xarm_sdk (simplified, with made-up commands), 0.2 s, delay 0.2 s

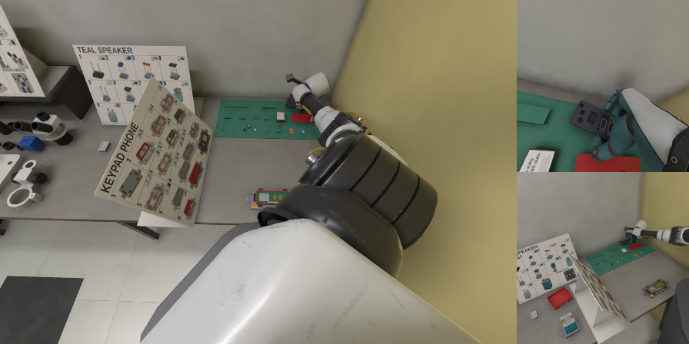R 369 -748 17, 20 8 -98, 37 -93 -1, 36, tips 15 12 113, 15 82 114, 6 44 74, -10 40 66, -21 39 60. Base. Head -50 60. Camera 33 -58 684, 32 -38 -87, -76 -64 0
arm.set_servo_cartesian([369.0, -747.6, 16.9, -179.6, -12.3, 21.3])
arm.set_gripper_position(322)
arm.move_thumb(15.3, 11.6, 112.8)
arm.move_index(15.2, 82.0, 113.8)
arm.move_middle(6.5, 43.9, 74.2)
arm.move_ring(-9.8, 40.2, 65.9)
arm.move_little(-21.4, 38.9, 59.6)
base.move(0.0, 0.0, 0.0)
head.move(-49.9, 60.0)

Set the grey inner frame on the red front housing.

arm.set_servo_cartesian([370.3, -747.1, 7.2, -179.5, -12.3, 21.6])
arm.set_gripper_position(324)
arm.move_thumb(15.3, 11.4, 112.8)
arm.move_index(15.2, 82.1, 113.8)
arm.move_middle(6.5, 43.5, 74.1)
arm.move_ring(-9.8, 40.1, 66.3)
arm.move_little(-21.2, 38.9, 59.9)
base.move(0.0, -0.2, 0.0)
head.move(-49.9, 59.9)
